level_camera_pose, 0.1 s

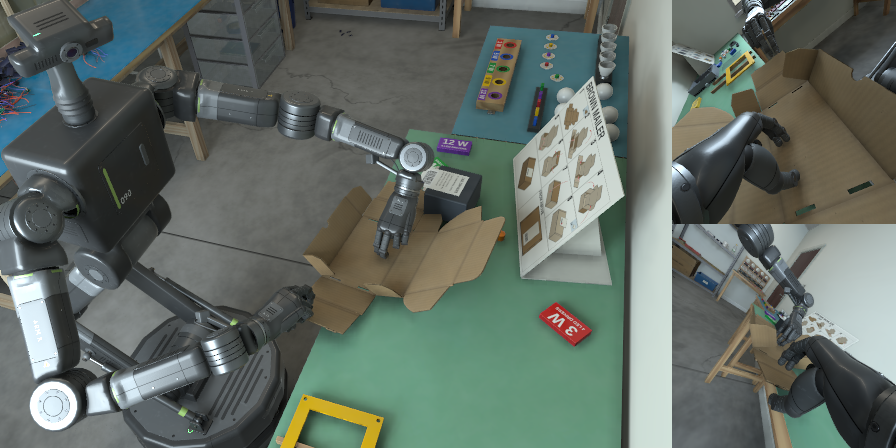R -164 973 719, 34 85 41, 54 -53 65, 46, tips 15 16 124, 24 77 126, 6 77 125, -10 40 66, -22 39 60. L 36 1008 935, -8 100 3, 44 1 90, 46, tips 16 -16 124, 24 -77 125, 7 -76 124, -10 -40 66, -21 -39 60. Base. Camera 1825, -6 70 71, 100 9 0
R459743430534585541554447565046t500500500i500500500m500500500r500500500l500500500 L509752484492600503544501590046t500500500i500500500m500500500r500500500l500500500 B500500500

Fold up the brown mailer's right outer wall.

R462745434534585540554447565045t499500500r500500499 L509755484491599504543500590044t498497500m499498503
